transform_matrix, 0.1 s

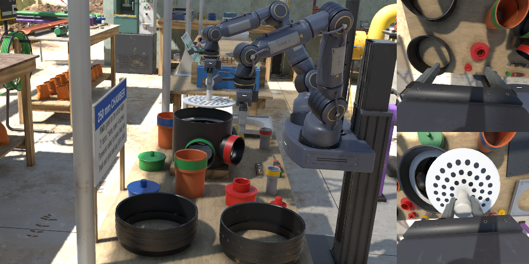R 505 -112 995, 0 4 -100, -1 -100 -4, 35. L 376 435 993, 0 0 -100, 0 -100 0, 110. Base. Camera 433 1898 1420, 5 -95 -30, -100 -7 4
right matrix: 1.000 -0.010 -0.003 0.505 -0.009 -0.999 0.036 -0.112 -0.003 -0.036 -0.999 0.995; gripper: 0.035
left matrix: 1.000 0.000 -0.002 0.376 0.000 -1.000 -0.001 0.435 -0.002 0.001 -1.000 0.993; gripper: 0.110
base: 0.000 0.000 0.000

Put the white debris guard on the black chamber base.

right matrix: 0.996 0.086 -0.003 0.513 0.086 -0.996 0.018 -0.058 -0.001 -0.018 -1.000 0.992; gripper: 0.000
left matrix: 1.000 0.000 -0.003 0.376 0.000 -1.000 -0.002 0.435 -0.003 0.002 -1.000 0.993
